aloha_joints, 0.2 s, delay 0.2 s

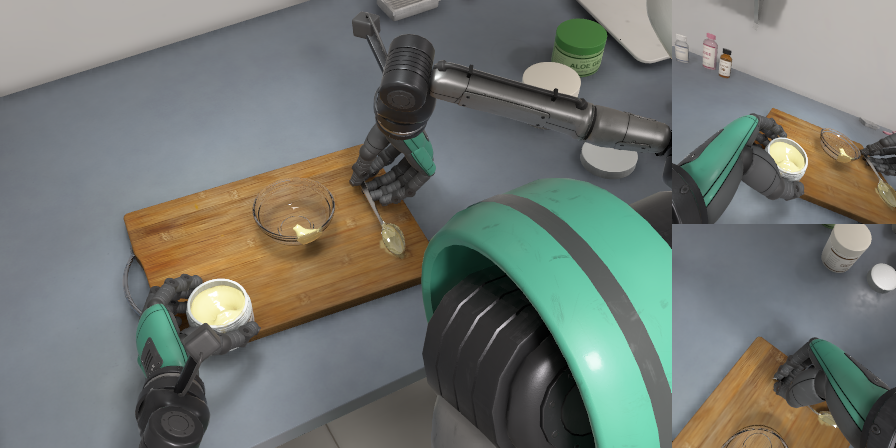R joints 52 0 -53 76 21 -98 144, 541 73 795, 23 54 -81, 9 -84 -53, 0, tips 16 38 124, 22 52 126, 4 50 126, -13 47 121, -28 49 109. L joints -21 15 29 114 84 -45 1, 424 317 812, 43 -75 -50, -89 -43 -12, 71, tips 16 -2 124, 21 -88 126, 4 -89 126, -13 -86 122, -28 -85 109. Torso joints 233. Camera -143 425 1570, 61 -27 -75, -45 -89 -3
[-0.369, 0.253, 0.498, 1.997, 1.461, -0.780, 0.012, 0.74, 0.016, -0.002, 0.124, 0.021, -0.088, 0.126, 0.004, -0.089, 0.126, -0.013, -0.086, 0.122, -0.028, -0.085, 0.109, 0.906, -0.008, -0.934, 1.328, 0.365, -1.715, 2.517, 0.00, 0.016, 0.038, 0.124, 0.022, 0.052, 0.126, 0.004, 0.050, 0.126, -0.013, 0.047, 0.121, -0.028, 0.049, 0.109, 0.233]

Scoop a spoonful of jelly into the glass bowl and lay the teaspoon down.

[-0.369, 0.254, 0.498, 1.998, 1.461, -0.780, 0.014, 1.00, 0.016, 0.012, 0.123, 0.021, -0.104, 0.125, 0.004, -0.107, 0.126, -0.013, -0.107, 0.122, -0.028, -0.103, 0.103, 0.907, -0.006, -0.932, 1.329, 0.366, -1.716, 2.516, 0.05, 0.016, 0.034, 0.124, 0.021, 0.056, 0.126, 0.004, 0.054, 0.125, -0.013, 0.052, 0.121, -0.028, 0.054, 0.109, 0.233]
